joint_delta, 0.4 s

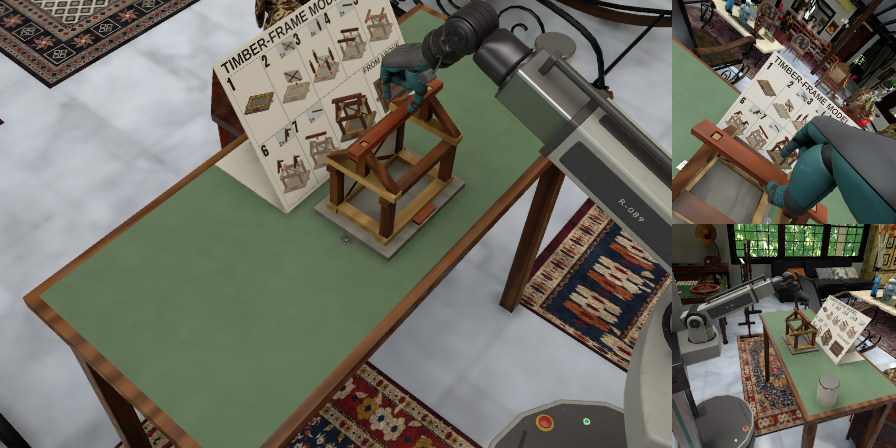R joints 16 110 89 1 -73 -1, 673 -161 278, 0 1 -100, 97 -26 0, 18, tips 15 21 122, 15 74 123, 7 35 83, -9 31 76, -17 31 66. Torso joints 697. Base. Camera 333 817 1188, 27 -57 -78, -90 -43 0

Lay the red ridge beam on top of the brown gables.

R500546520500453501501t500500500i500500500m500501504r500500502l500501504
